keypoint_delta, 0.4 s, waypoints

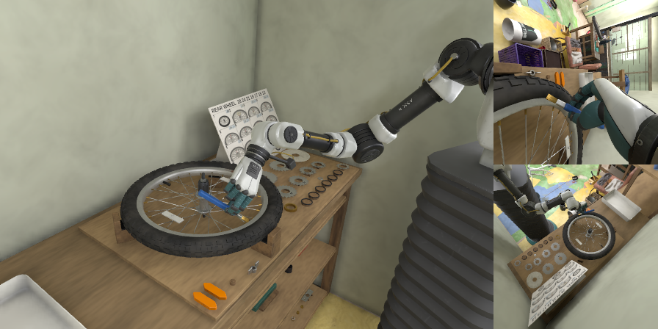R -20 528 785, -55 83 -2, 3 0 -100, 8, tips 15 35 124, 23 58 125, 6 59 125, -10 43 56, -22 42 51. Base. Camera 1477, 2 45 89, 100 -4 0

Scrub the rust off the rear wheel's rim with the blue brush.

R548500510510500531498500549t505526489i498485494m500489495r500500500l501499501 B500500500
